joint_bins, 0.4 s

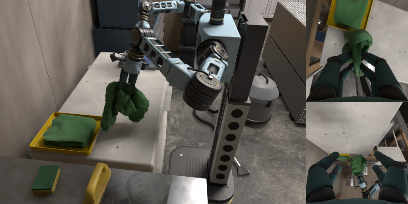R joints 96 76 -92 110 -49 69 28, 431 -191 202, 0 71 -71, -100 0 0, 79, tips 19 -48 131, 19 47 131, -19 47 131, -19 -48 131. L joints 125 83 -104 131 -88 90 -27, 411 299 230, 34 0 -94, 25 -96 9, 0, tips 18 8 132, 19 -8 133, -19 -8 133, -19 8 132. Torso joints 694. Base. Camera 193 1132 764, 10 -80 -59, -99 -13 1

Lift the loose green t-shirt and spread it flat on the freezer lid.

128 128 128 128 128 128 128 183 128 128 128 128 128 128 128 128 128 128 128 128 129 117 131 127 132 128 137 0 128 128 128 128 128 128 128 128 128 128 128 128 128 128 128 128
